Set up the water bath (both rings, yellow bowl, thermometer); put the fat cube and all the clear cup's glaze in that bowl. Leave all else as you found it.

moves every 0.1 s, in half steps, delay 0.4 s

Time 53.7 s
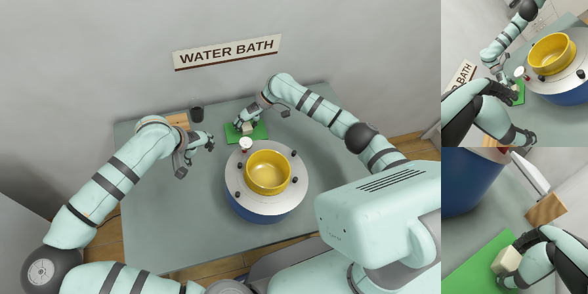C558 R529707400497600499404497471037t512513605i517562606m503562605e606665361 L487663344501600501428501431056t512495605i518427605m503427605e434625262

Ri500492499m500493499
Rt501502500 L501500498
Ri500493499m500494499
Rt501503500i500498499m500494499
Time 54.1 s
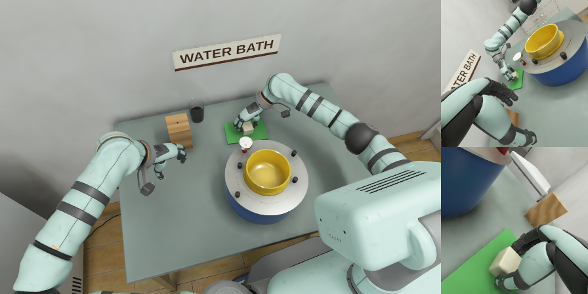C558 R529707400497600499404497471036t512509605i518558606m503558606e606665361 L472664337500600500431500428056t512495605i518427605m503427605e434623251

Rt500502500m501494499 L503496499
Rm501494500
Rt500506500i500496499m500498499 L504496499
Rt500507500 L504496499
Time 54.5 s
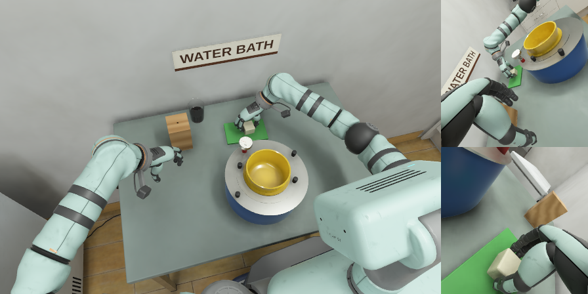C558 R530707400497600499404497471036t513505604i518553606m503553606e606665361 L472664336500600500431500428056t512495605i518427605m503427605e434623251

Rt500508500i500496499m500498498
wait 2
R503476492500504500500 L503496499
R505452485500510500500
R508428477500514500500
R513414471500520500500
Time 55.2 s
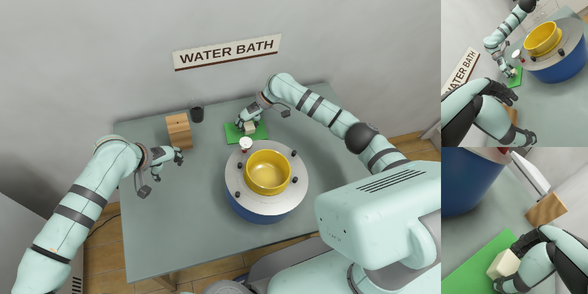C558 R530707400497600499404497471035t513505604i518553605m503553606e606665361 L472664336500600500431500428056t512495605i518427605m503427605e434623251

R519414460500526500500
R524420451499530502500
R529434449499532502500
R532450446498534499500
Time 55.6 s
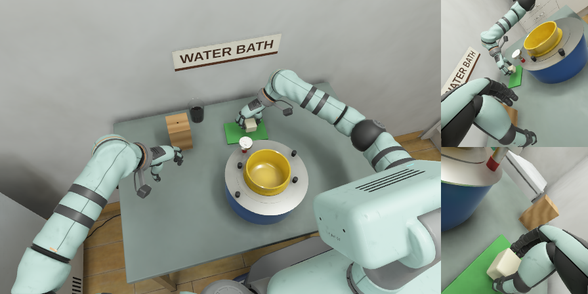C558 R530695397498600500402498480035t513505604i518553605m503552605e615661363 L472664336500600500431500428056t512495605i518427605m503427605e434623251

R535460444498534499500
R533462444497534501500
R535462444498534499500
R535462443498532499500
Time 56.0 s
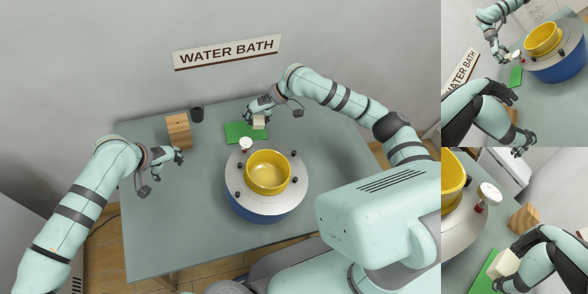C558 R536680386497600501400497503035t513505604i518552605m503552605e629654364 L472664336500600500431500428056t512495605i518427605m503427605e434623251

R533464444500532500500
R529466442498534499500
R515470433498534499500
R502478424498534499500
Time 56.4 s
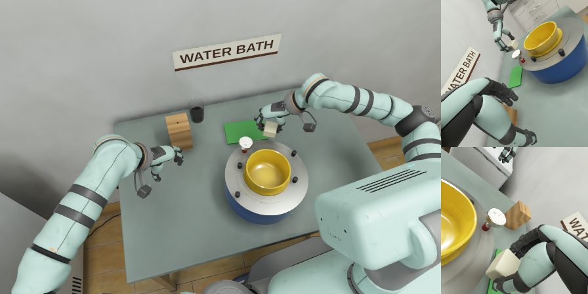C558 R543672374498600501404497529035t513505604i518552605m503552605e639646363 L472664336500600500431500428056t512495605i518427605m503427605e434623251

R481490421498530499500
R466500422498524499500
R467504437500518500500
R477504458500512500500
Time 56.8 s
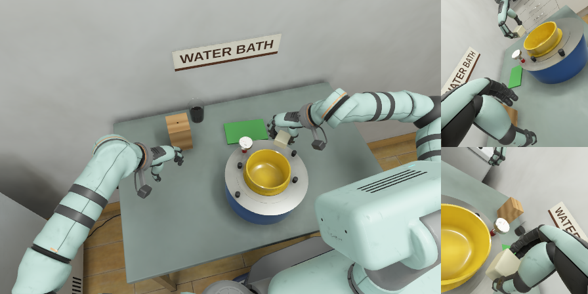C558 R547666360498600502415497553035t513505604i518552605m503552605e639635364 L472664336500600500431500428056t512495605i518427605m503427605e434623251

R489500477
L504496499
hold
hold
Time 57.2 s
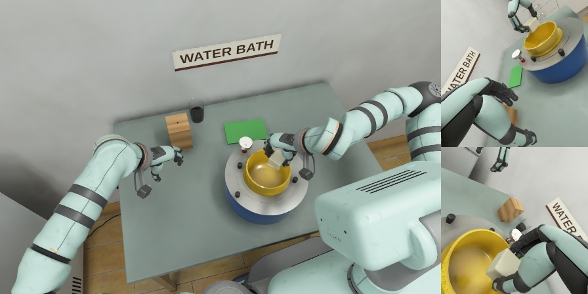C558 R541667345499600502425497566035t513505604i518552605m503552605e624627366 L472664336500600500431500428056t512495605i518427605m503427605e434623251

R490508505
R481524510e485538505
R488542509
R499558502
